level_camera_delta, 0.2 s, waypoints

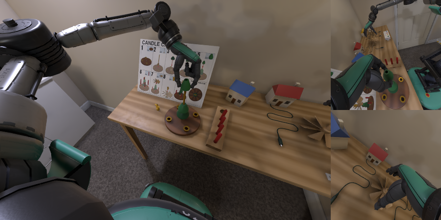R 588 341 237, 0 100 0, 38 0 92, 96, tips 15 -12 123, 21 106 124, 4 107 125, -13 107 122, -28 104 102. L 62 249 328, -8 91 -41, -98 1 22, 19, tips 16 -23 124, 15 -69 125, 6 -44 66, -10 -42 58, -22 -41 53. Base. Head 23 42. Camera 473, -4 76 64, 100 6 0

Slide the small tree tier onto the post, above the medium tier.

R500500500t500500500i500500500m500500500r500500500 L500520500499500501485t500494499i501505499m500500499r500500500l500500500 B500500500 E496500
